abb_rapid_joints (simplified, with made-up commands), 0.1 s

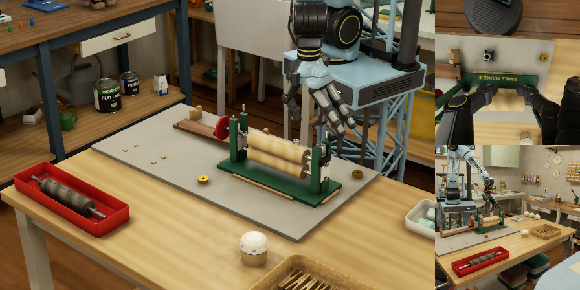R joints -3 13 40 130 -12 41 -55, 411 295 172, -1 0 -100, -29 96 1, 36, tips 0 -31 176, 30 120 161, 0 28 178, -30 124 157. Torso joints 491. Base. Camera 1444 1498 936, -47 -75 -47, -84 54 -2
MoveAbsJ [-3.4,13.0,39.9,129.9,-11.8,41.0,-55.0], v10, fine, tool0;
g_MoveTo 36.1;
Set_thumb [0.0,-31.2,175.6];
Set_index [30.3,119.9,161.2];
Set_middle [0.0,28.2,178.1];
Set_ring [-30.3,124.2,157.2];
Set_torso [491.3];
Set_base [0.0,0.0,0.0];

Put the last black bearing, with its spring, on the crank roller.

MoveAbsJ [-1.7,12.4,38.6,136.2,-13.2,34.8,-56.1], v300, fine, tool0;
Set_thumb [0.0,-31.4,175.7];
Set_index [30.3,125.5,156.7];
Set_middle [0.0,28.1,178.2];
Set_ring [-30.3,124.1,157.4];
